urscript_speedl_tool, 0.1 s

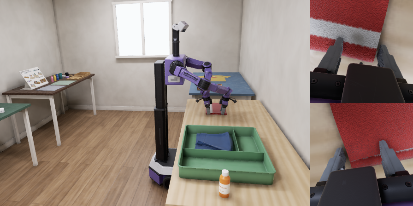R 605 806 2242, -15 98 15, 18 -13 98, 66. L 480 806 2261, 19 98 9, -18 12 -98, 66. Base. Camera 831, -1 30 95, 100 4 0

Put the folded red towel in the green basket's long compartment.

speedl(in_tool([0.005, 0.002, 0.022, 0.00, 0.00, 0.00]), a=5) # right
rq_move(77) # right
speedl(in_tool([-0.001, 0.001, 0.009, 0.00, 0.00, 0.00]), a=5) # left
rq_move(77) # left
set_base([0.000, 0.000, 0.00])
